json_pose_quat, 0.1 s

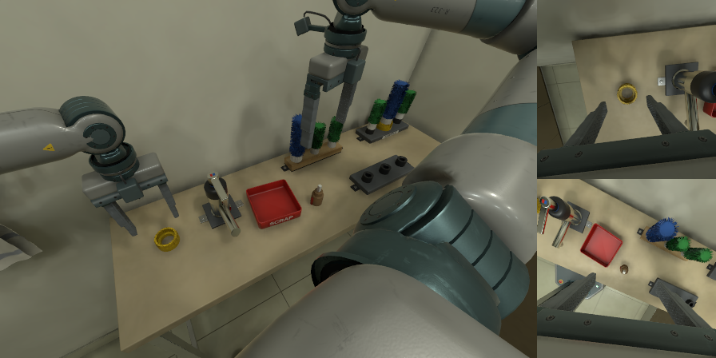R 335 -476 251, 0 0 -100, 0 -100 0, 128. L 511 -85 104, 0 0 -100, -25 -97 0, 84. Base. Head -45 47. Camera 111 -60 562, 48 -49 -73, -71 -70 0
{"right": {"position": [0.335, -0.476, 0.251], "rotation": [0.001, -1.000, 0.000, 0.001], "gripper": 0.128}, "left": {"position": [0.511, -0.085, 0.104], "rotation": [0.002, -0.992, 0.124, 0.001], "gripper": 0.084}, "base": [0.000, 0.000, 0.000], "head": [-0.794, 0.813]}

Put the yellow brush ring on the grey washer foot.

{"right": {"position": [0.334, -0.476, 0.251], "rotation": [0.000, -1.000, 0.000, 0.000]}, "left": {"position": [0.510, -0.087, 0.068], "rotation": [0.000, -0.989, 0.147, -0.002]}}
